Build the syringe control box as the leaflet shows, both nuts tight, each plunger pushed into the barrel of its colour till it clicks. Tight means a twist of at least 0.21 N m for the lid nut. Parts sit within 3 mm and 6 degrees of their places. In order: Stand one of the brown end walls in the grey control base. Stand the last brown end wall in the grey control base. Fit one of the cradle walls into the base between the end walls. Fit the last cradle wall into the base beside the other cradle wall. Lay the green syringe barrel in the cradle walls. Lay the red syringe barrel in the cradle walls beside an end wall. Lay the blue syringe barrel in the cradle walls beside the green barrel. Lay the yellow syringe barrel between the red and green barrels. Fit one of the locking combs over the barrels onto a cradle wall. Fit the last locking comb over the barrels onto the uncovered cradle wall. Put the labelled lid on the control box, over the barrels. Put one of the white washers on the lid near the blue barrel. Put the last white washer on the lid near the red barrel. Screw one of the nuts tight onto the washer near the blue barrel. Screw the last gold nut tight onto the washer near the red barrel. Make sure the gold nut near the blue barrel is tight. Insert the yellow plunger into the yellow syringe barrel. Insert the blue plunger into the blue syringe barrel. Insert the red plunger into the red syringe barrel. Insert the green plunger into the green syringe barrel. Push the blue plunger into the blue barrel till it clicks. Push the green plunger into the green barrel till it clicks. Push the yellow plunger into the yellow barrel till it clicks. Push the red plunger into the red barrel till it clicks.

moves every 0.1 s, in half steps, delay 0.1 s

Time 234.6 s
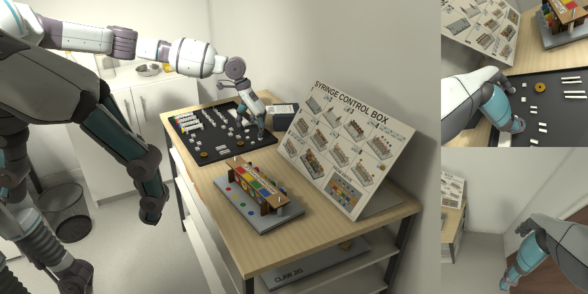C533 R464548310500600501599500487119t521486652i530630654m506630655e360554253 L516673547484598513421479557051t521491653i521392654m508446593e399583568

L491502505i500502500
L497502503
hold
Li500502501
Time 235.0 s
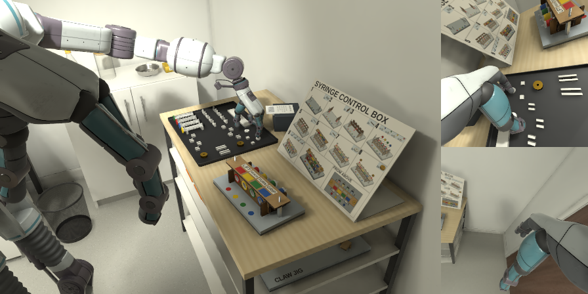C533 R464548310500600501599500487119t521486652i530630654m506630655e360554253 L515673548484598513421479557051t521491653i521393654m508446593e398583570

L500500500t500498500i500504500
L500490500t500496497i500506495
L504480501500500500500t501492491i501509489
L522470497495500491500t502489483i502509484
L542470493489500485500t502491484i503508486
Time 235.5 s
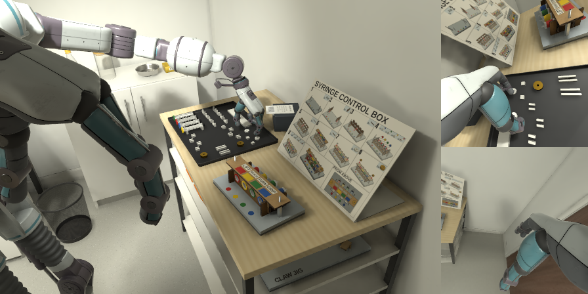C533 R464548310500600500599500487119t521486652i530630654m506630655e360554253 L515671548484598513421479557042t522486650i522401649m508446593e397582570

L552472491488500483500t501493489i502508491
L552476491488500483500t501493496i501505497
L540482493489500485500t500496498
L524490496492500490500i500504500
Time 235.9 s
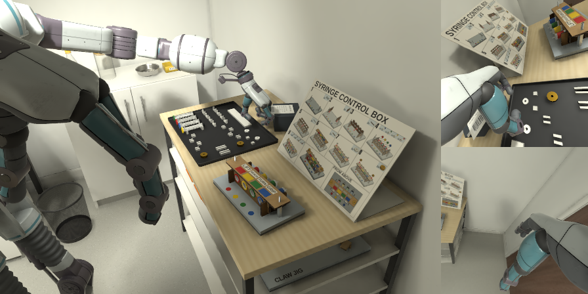C533 R464548310500600500599500487119t521486652i530630654m506630655e360554253 L525665546495600505419493558026t524474634i525411635m508446593e400583568

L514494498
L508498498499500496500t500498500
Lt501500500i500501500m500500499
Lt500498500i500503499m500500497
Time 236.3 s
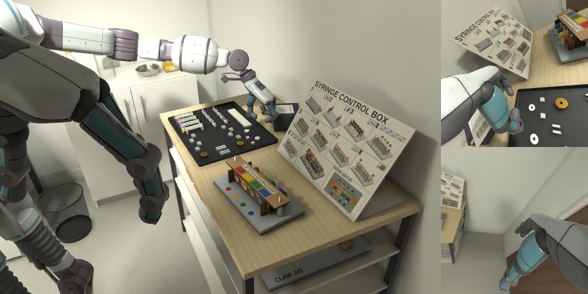C533 R464548310500600500599500487119t521486652i530630654m506630655e360553253 L529663545500600501419499559021t524472633i525415635m508446593e401585567

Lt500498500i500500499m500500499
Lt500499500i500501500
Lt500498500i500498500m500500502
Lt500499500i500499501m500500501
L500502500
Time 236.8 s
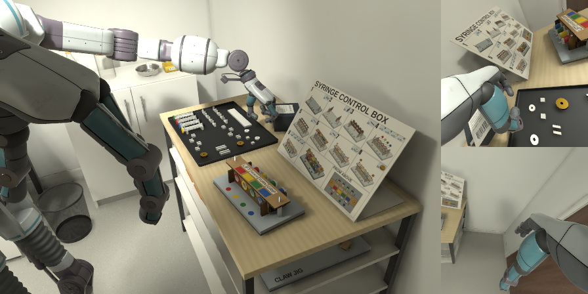C533 R464548310500600501599500487119t521486652i530630654m506630655e360554253 L529664545500600501419500559018t524469633i526415635m508446593e400585567

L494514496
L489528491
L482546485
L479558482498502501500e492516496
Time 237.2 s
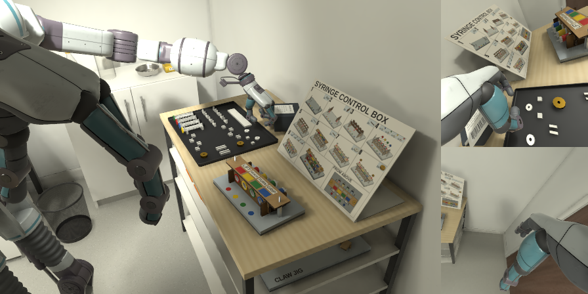C533 R464548310500600501599500487119t521486652i530630654m506630655e360554253 L527667544500600501419500558018t524469633i526415635m508446593e400586567

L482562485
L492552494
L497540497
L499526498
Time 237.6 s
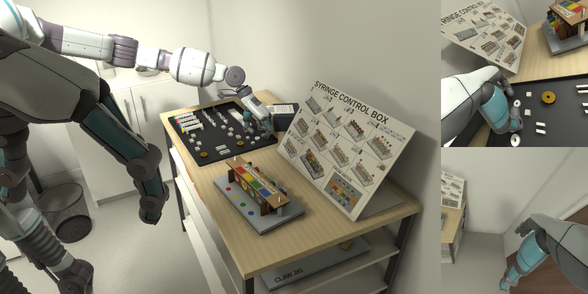C533 R464548310500600501599500487119t521486652i530630654m506630655e360553253 L524679542500600500419500559018t524469633i526415635m508446593e399590565

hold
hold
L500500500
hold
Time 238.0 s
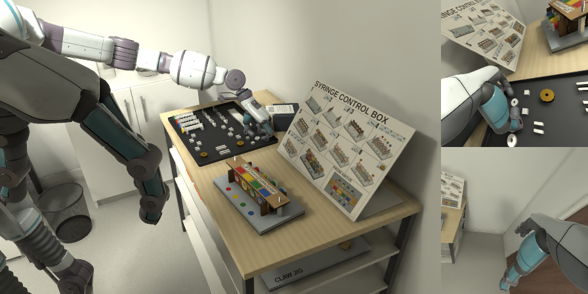C533 R464548310500600500599500487119t521486652i530630654m506630655e360553253 L524681542500600500419500559018t524469633i526415635m508446593e399592564

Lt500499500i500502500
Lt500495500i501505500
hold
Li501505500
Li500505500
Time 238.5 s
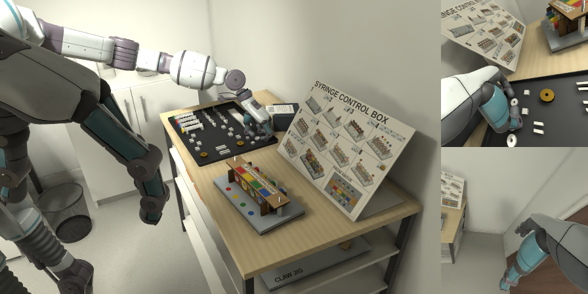C533 R464548310500600501599500487119t521486652i530630654m506630655e360554253 L525682541500600500419500559013t524465633i526419635m508446593e399592564

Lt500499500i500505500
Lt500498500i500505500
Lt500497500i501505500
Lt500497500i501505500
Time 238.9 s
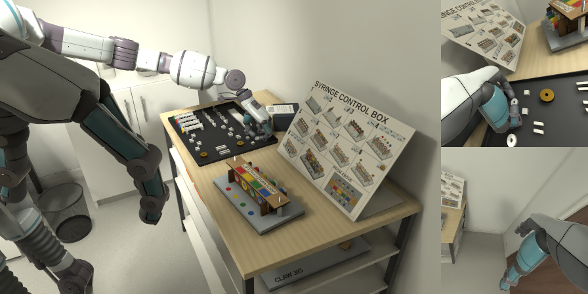C533 R464548310500600501599500487119t521486652i530630654m506630655e360554253 L525682542500600500419500559007t524463633i526425636m508446593e399592564

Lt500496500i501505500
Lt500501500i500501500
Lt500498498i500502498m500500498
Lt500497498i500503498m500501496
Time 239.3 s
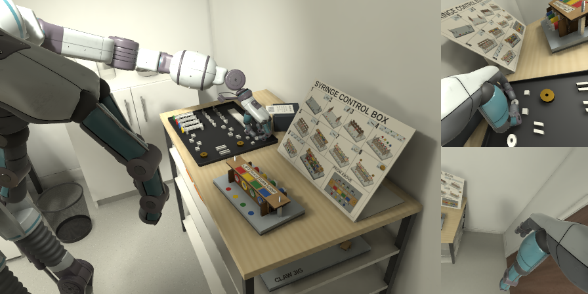C533 R464548310500600501599500487119t521486652i530630654m506630655e360553253 L525681541500600500419500559004t524461634i527428636m508446593e399592564

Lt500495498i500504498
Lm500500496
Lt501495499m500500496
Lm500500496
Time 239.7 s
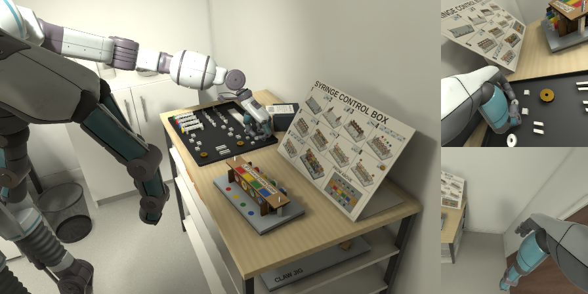C533 R464548310500600501599500487119t521486652i530630654m506630655e360554253 L524681541500600500419500559004t524462633i527429635m508446589e399592564

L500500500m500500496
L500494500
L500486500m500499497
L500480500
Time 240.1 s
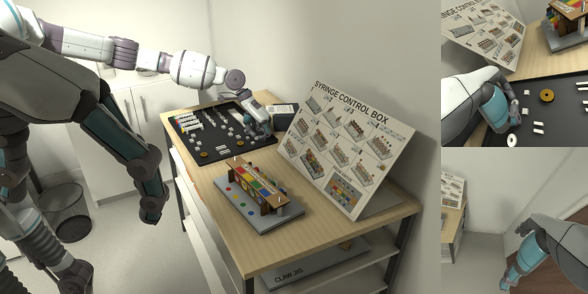C533 R464548310500600501599500487119t521486652i530630654m506630655e360554253 L524681541500600500419500559004t524461634i527429635m508446584e399592564

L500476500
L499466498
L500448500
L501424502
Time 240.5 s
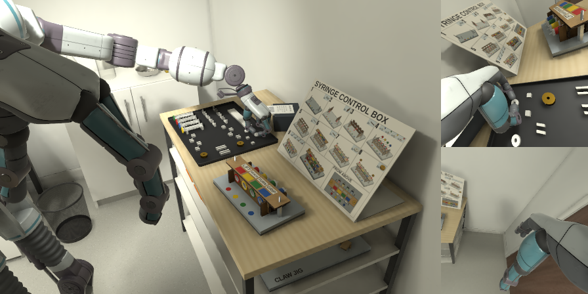C533 R464548310500600501599500487119t521486652i530630654m506630655e360554253 L524676541500600500419500559004t524461634i527429635m508445582e398589566

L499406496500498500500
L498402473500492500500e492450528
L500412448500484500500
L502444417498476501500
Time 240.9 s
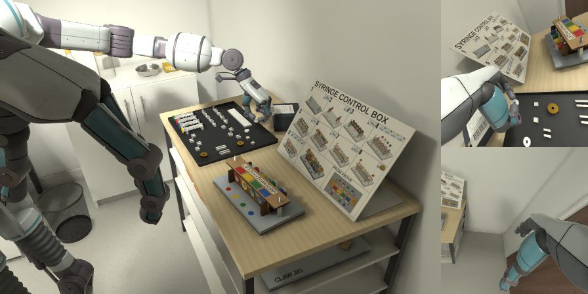C533 R464548310500600501599500487119t521486652i530630654m506630655e360553253 L524658540500600501418500557004t524461634i527429635m508445582e396581571

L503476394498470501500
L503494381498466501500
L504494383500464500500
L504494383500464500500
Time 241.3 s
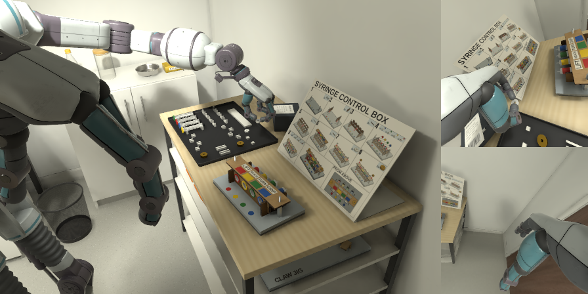C533 R464549310500600501599500487119t521486652i530630654m506630655e360554253 L525650519500600501408500539004t524461634i527429635m508445582e397579571

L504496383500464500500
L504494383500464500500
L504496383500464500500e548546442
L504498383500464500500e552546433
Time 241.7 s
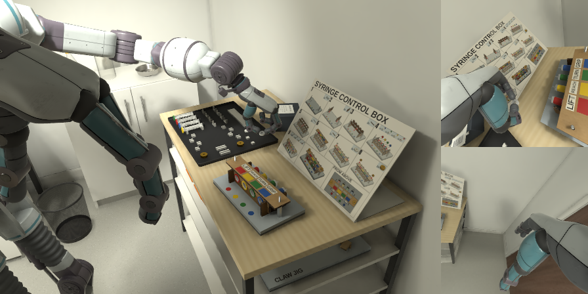C533 R464548310500600500599500487119t521486652i530630654m506630655e360553253 L526649495500600500401500514004t524461634i527429635m508445582e404588563

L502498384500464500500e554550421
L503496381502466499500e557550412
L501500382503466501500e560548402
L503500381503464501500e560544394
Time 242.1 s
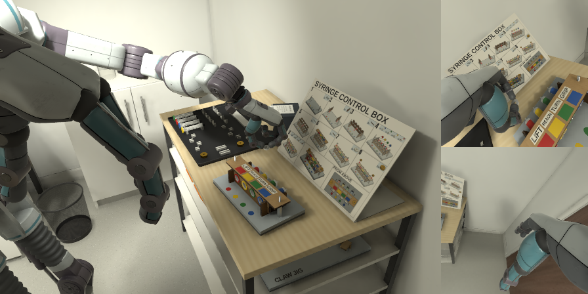C533 R464548310500600500599500487119t521486652i530630654m506630655e360553253 L526648470500600499401500488004t525461634i527429635m508445582e415597547

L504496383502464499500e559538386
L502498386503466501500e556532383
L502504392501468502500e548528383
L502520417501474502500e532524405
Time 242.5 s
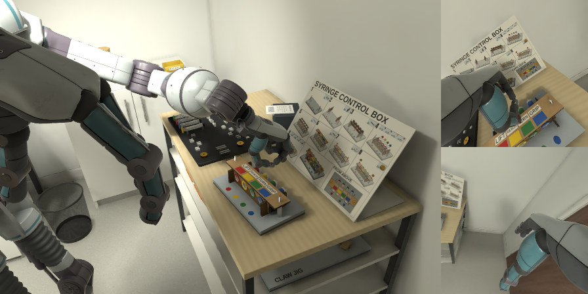C533 R464548310500600500599500487119t521486652i530630654m506630655e360553253 L527647446500600500407500463004t525461634i527429635m508445582e427606525

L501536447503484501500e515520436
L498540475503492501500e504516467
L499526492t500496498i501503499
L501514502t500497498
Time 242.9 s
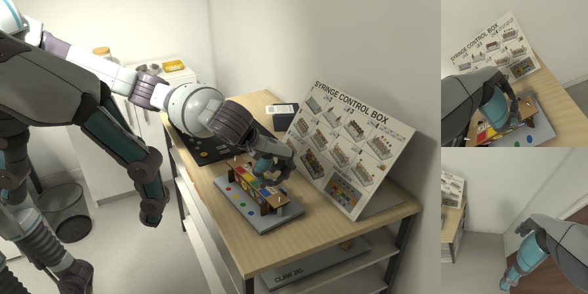C533 R464549310500600501599500487119t521486652i530630654m506630655e360554253 L527653433500600500413500451004t525461634i527429635m508445582e431610510

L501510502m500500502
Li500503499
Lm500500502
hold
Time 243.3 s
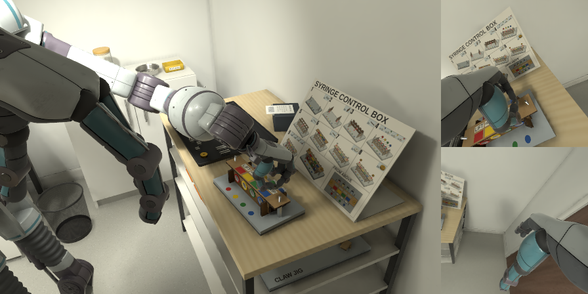C533 R464548310500600500599500487119t521486652i530630654m506630655e360553253 L527655433500600500413500450004t524461633i527428636m508445583e431611509

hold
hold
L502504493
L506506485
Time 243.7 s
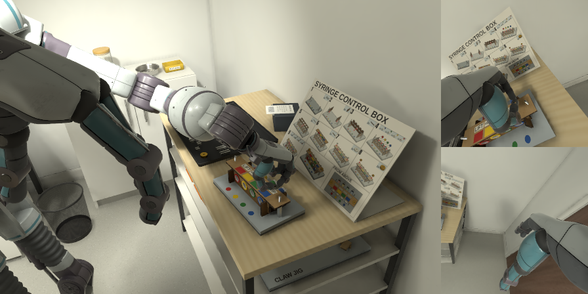C533 R464548310500600501599500487119t521486652i530630654m506630655e360553253 L527655433500600500413500450004t524461633i527428636m508445584e431611509

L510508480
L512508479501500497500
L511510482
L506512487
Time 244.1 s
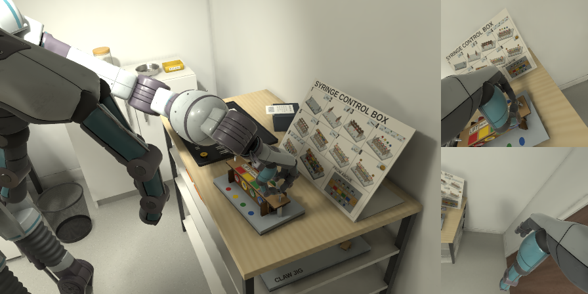C533 R464548310500600500599500487119t521486652i530630654m506630655e360553253 L529657429500600501413501450004t524461633i527428636m508445584e432611506

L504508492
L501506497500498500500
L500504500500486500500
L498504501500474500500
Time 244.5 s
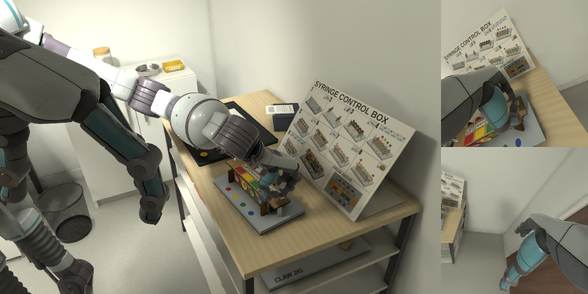C533 R464548310500600500599500487119t521486652i530630654m506630655e360553253 L530659428500600501414501449004t524461633i527428636m508445584e433612503

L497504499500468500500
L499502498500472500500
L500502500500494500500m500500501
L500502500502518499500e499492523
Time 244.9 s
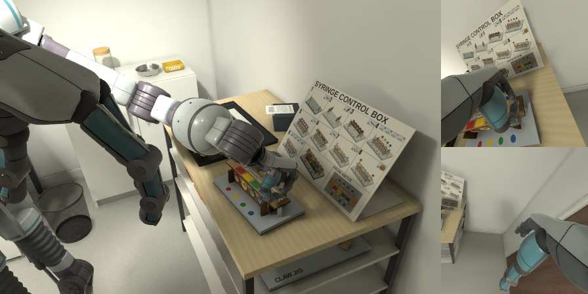C533 R464549310500600500599500487119t521486652i530630654m506630655e360554253 L530659428500600500426500433004t524461633i527428636m508445584e433613497

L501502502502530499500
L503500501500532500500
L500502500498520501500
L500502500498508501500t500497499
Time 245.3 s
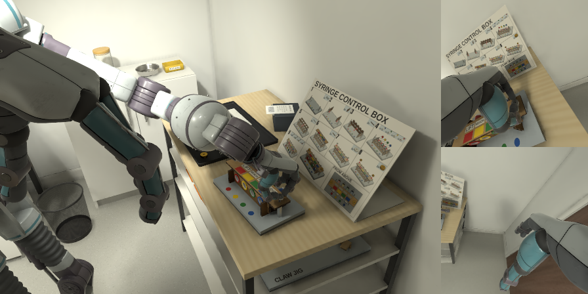C533 R464548310500600501599500487119t521486652i530630654m506630655e360553253 L530660428501600501414501449004t524461633i527428636m508445585e433612502

hold
hold
hold
hold
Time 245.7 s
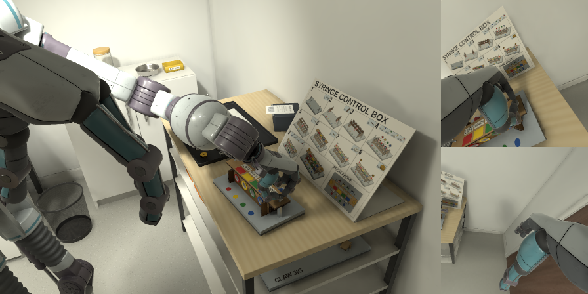C533 R464548310500600501599500487119t521486652i530630654m506630655e360554253 L530660428500600501413501451004t524461633i527428636m508445585e432612504

L500506500
L500512500
L500514500
L500512500
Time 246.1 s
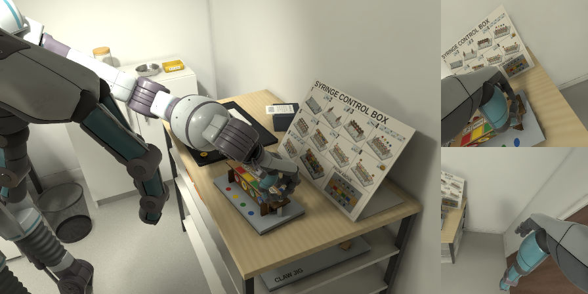C533 R464548310500600501599500487119t521486652i530630654m506630655e360553253 L530661428500600501413501450004t524461633i527428636m508445585e432612503

L500512500
L500510500
L500506500
hold
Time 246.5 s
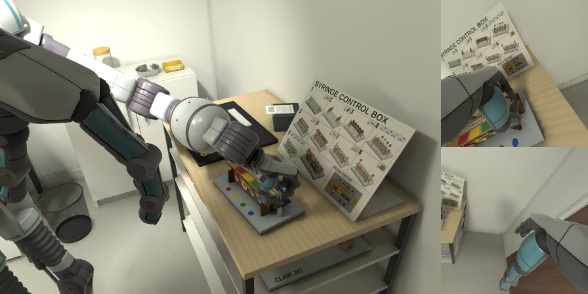C533 R464548310500600500599500487119t521486652i530630654m506630655e360554253 L530663428500600501413501450004t524461633i527429636m508445585e431613503

hold
hold
Lt500499499i500501499
Lt500499500i500500501
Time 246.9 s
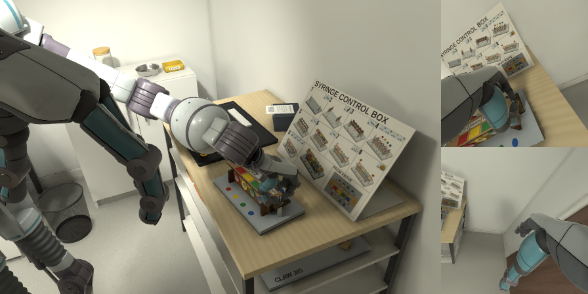C533 R464548310500600501599500487119t521486652i530630654m506630655e360554253 L530663428500600501413501450004t524461633i527429636m508445585e431613503

Lt500501500i500499500
hold
Lt500502500i500498500
Lt500502500
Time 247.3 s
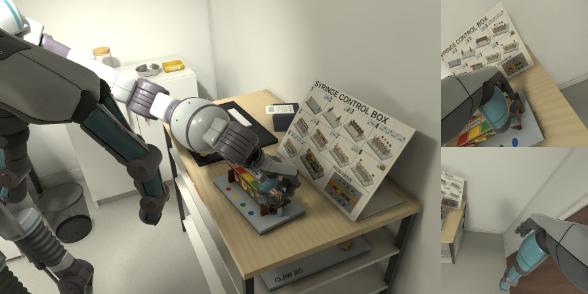C533 R464548310500600501599500487119t521486652i530630654m506630655e360554253 L530664428500600501413501450005t524462633i527428636m508445585e431613503

Lt500505500i499495500
Lt500504500i499493499m500500504
Lt500501500m500500506
Lt500498500m500500506
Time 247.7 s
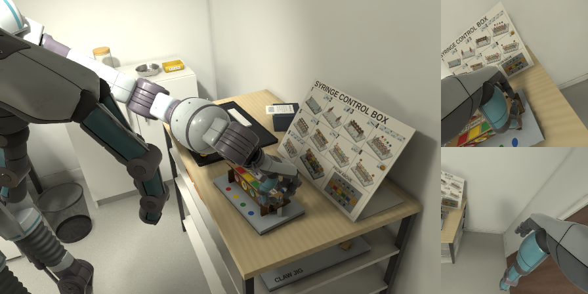C533 R464548310500600501599500487119t521486652i530630654m506630655e360553253 L530664428500600501413501450012t524466633i526422635m508445587e431613503

Lm500500504
hold
hold
L500488500t500504500i499496500m500500501
L500474500t500505500i499495500
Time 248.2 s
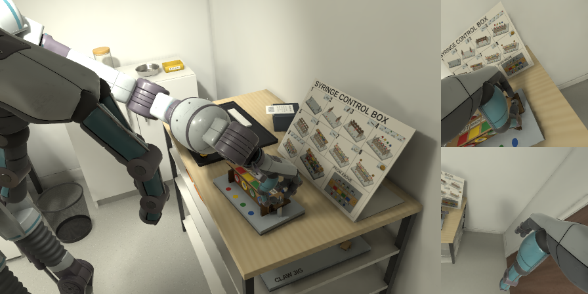C533 R464548310500600501599500487119t521486652i530630654m506630655e360553253 L530664428500600501413501450011t524464633i526420635m508446592e431613503

L500458500
L499448504e512478511
L496440527e508474531
L493440555
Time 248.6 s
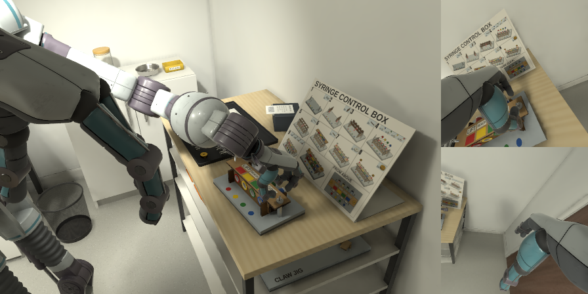C533 R464548310500600501599500487119t521486652i530630654m506630655e360553253 L530656428500600501413501451018t524469633i525415635m508446593e433611504

L486468587
L485492608
L484508617e457490594
L484508619500498500500e457484592
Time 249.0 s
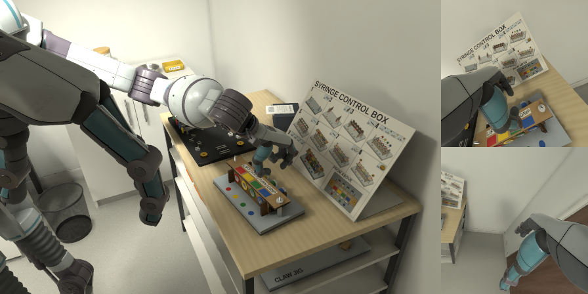C533 R464549310500600501599500487119t521486652i530630654m506630655e360553253 L528648444501600501413501451018t524469633i525415635m508446593e429608518

L484506617e453482589
L483506615e450480584
L483508615e449476582
L486508616e448472578
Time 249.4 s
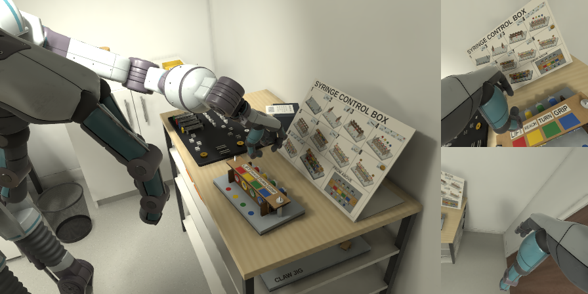C533 R464549310500600501599500487119t521486652i530630654m506630655e360554253 L524650469501600501413501450018t524469633i525415635m508446593e419604538

L484510617e447470574
L483506615500498500500e446468573
L483506615e447464568
L483510615e445462564
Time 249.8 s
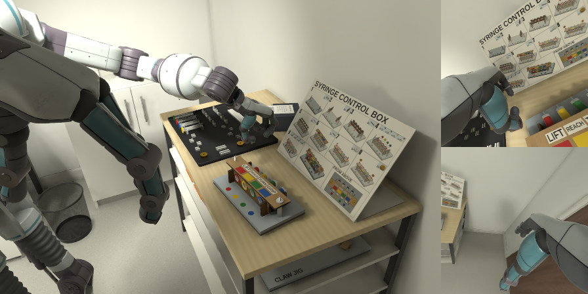C533 R464548310500600501599500487119t521486652i530630654m506630655e359553253 L521651494501600501414501449018t524469633i525415635m508446593e408598554

L486504616e447456562
L484508617
L482510618498498501500
L484506617
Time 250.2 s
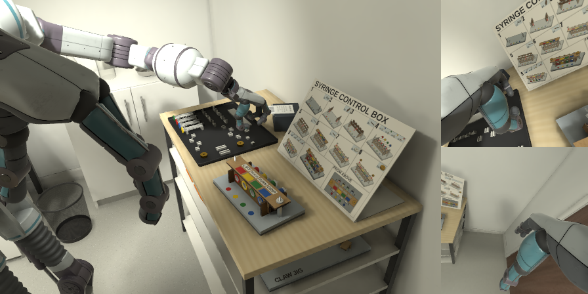C533 R464549310500600501599500487119t521486652i530630654m506630655e360554253 L517653518501600501414501449018t524469633i525415635m508446593e396590567

L483506615
L483508615
L484508613e463450535
L485510608500498500500e470454529
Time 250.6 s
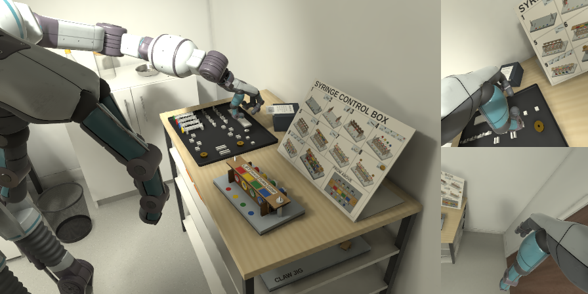C533 R464548310500600501599500487119t521486652i530630654m506630655e360553253 L514654543500600500414500449018t524469633i525415635m508446593e386580576

L489524582e478474518
L492538553
L495540525
L501526508
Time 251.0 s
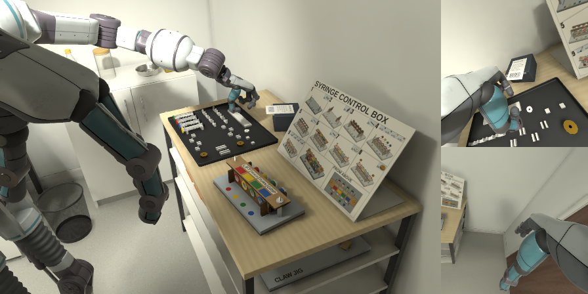C533 R464548310500600501599500487119t521486652i530630654m506630655e360554253 L511659560500600500415500448018t524469633i525415635m508446593e382574580

L502516499
L499510498
hold
hold
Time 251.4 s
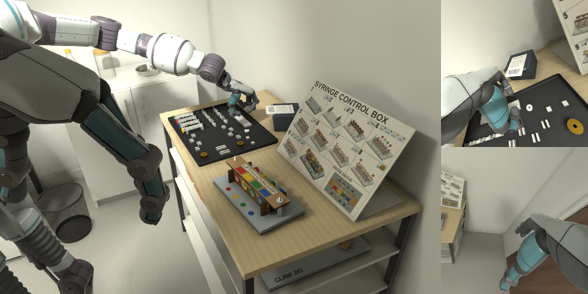C533 R464548310500600501599500487119t521486652i530630654m506630655e360554253 L512663561500600500415500448018t524469633i525415635m508446593e382576579

hold
L503516495
L506532492
L510550486503500501500
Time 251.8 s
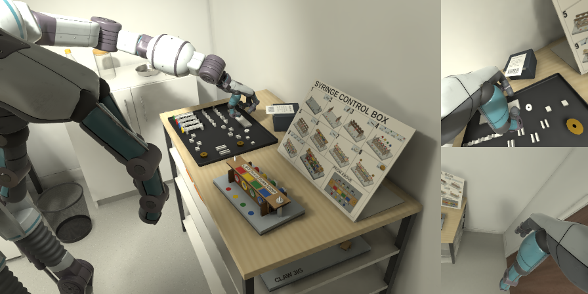C533 R464548310500600500599500487119t521486652i530630654m506630655e360554253 L512665561500600500415500448018t524469633i525415635m508446593e382577579

L514558485
L511560488
L504552494
L501536497
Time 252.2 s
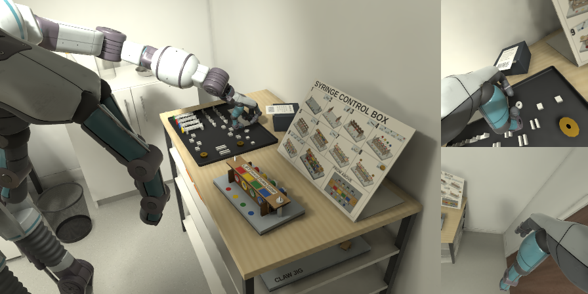C533 R464549310500600500599500487119t521486652i530630654m506630655e360554253 L514677559499600501415500448018t524469633i525415635m508446593e385585575

L497524499
L499510503
L500504500
hold
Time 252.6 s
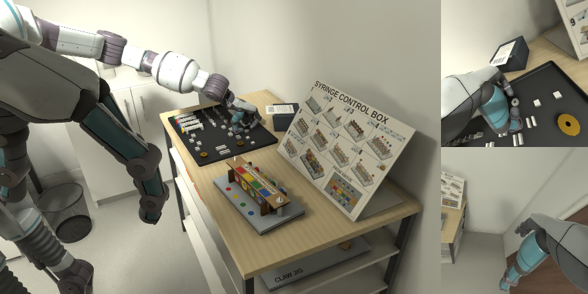C533 R464548310500600500599500487119t521486652i530630654m506630655e360554253 L514681559500600501415500448018t524469633i525415635m508446593e385588573

hold
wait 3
L500498500
hold
hold
